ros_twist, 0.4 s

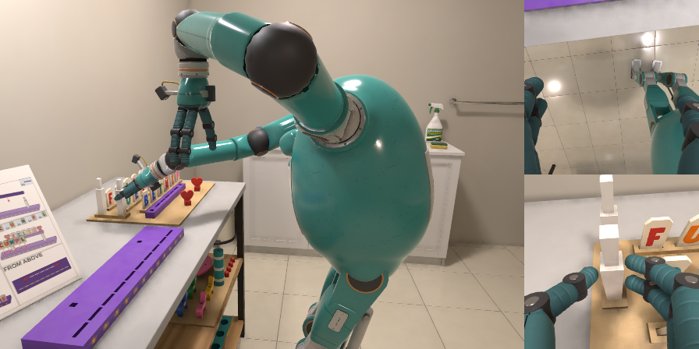R 705 64 88, 82 13 -55, 16 -99 0, 26, tips 0 -22 146, 12 21 147, -12 21 147. L 272 354 325, 0 0 -100, 0 -100 0, 126, tips 0 75 145, 12 -74 147, -12 -74 147. Base. Camera -80 1031 488, 29 -92 -27, -95 -30 0

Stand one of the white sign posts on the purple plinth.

right_twist: {linear: {x: 0.000, y: 0.000, z: 0.000}, angular: {x: 0.00, y: 0.00, z: 0.00}}
right_gripper: {position: 0.002}
right_thumb: {thumb_x: 0.000, thumb_y: 0.011, thumb_z: 0.000}
right_index: {index_x: 0.000, index_y: -0.014, index_z: 0.000}
right_middle: {middle_x: 0.000, middle_y: -0.014, middle_z: 0.000}
left_twist: {linear: {x: 0.000, y: 0.000, z: 0.000}, angular: {x: 0.00, y: 0.00, z: 0.00}}
left_gripper: {position: 0.126}
left_thumb: {thumb_x: 0.000, thumb_y: 0.000, thumb_z: 0.000}
left_index: {index_x: 0.000, index_y: 0.000, index_z: 0.000}
left_middle: {middle_x: 0.000, middle_y: 0.000, middle_z: 0.000}
cmd_vel: {linear: {x: 0.000, y: 0.000}, angular: {z: 0.000}}
